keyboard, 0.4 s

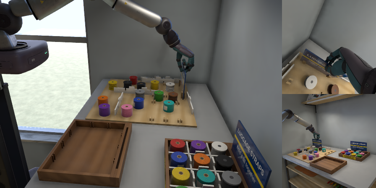R 221 326 1035, 0 100 0, 100 0 -9, 5, tips 15 37 124, 24 57 126, 6 56 126, -10 40 66, -21 39 60. Base. Camera 455, 1 41 91, 100 -2 0

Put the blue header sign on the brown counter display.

> x5 thumb 1 6 -2 index -1 -3 -1 middle 0 -2 -2 ring 0 0 -1 little -1 0 -2
